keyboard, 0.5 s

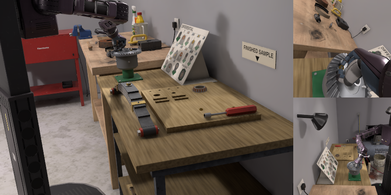R -181 359 2000, 3 100 3, 53 -4 85, 4, tips 14 26 91, 15 49 91, 6 37 53, -9 36 47, -19 36 43. Base. Camera 514, -2 31 95, 100 7 0

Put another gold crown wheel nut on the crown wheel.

> r2 z9 thumb 0 -5 0 index -1 4 0
